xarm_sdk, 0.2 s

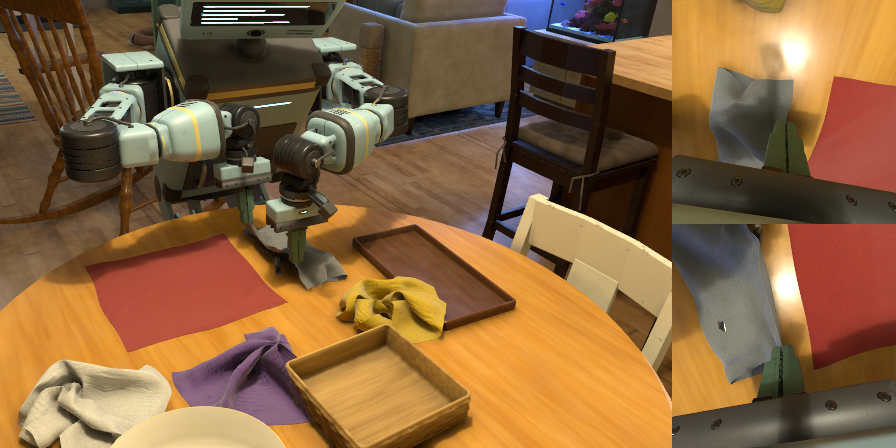R 357 -106 57, 19 0 -98, 0 -100 0, 2. L 543 -83 53, 0 0 -100, 0 -100 0, 0. Base. Camera 1532 -611 717, -75 47 -47, 51 86 5
right.set_servo_cartesian([357.3, -106.3, 57.3, -180.0, -10.8, -0.3])
right.set_gripper_position(13)
left.set_servo_cartesian([543.5, -82.9, 53.3, 179.7, -0.3, -0.2])
left.set_gripper_position(3)
base.move(0.0, 0.0, 0.0)

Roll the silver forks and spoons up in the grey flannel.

right.set_servo_cartesian([354.9, -99.4, 69.3, -180.0, -10.7, -0.3])
right.set_gripper_position(22)
left.set_servo_cartesian([541.8, -77.3, 66.3, 179.7, -0.3, -0.2])
left.set_gripper_position(0)
base.move(0.0, 0.2, 0.0)
